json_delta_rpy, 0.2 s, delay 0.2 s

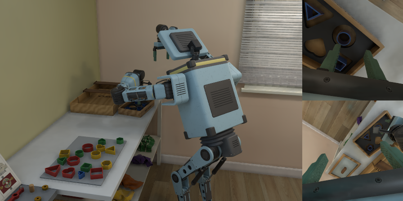R 431 20 411, 0 0 -100, 0 100 0, 110. L 478 194 98, 0 0 -100, -83 55 0, 49. Base. Camera -1164 1330 841, 75 -57 -35, -60 -80 1

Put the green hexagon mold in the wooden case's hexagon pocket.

{"left": {"position": {"x": -26.2, "y": 38.6, "z": 0.2}, "rotation": {"roll": 0.2, "pitch": 0.1, "yaw": -1.8}}}
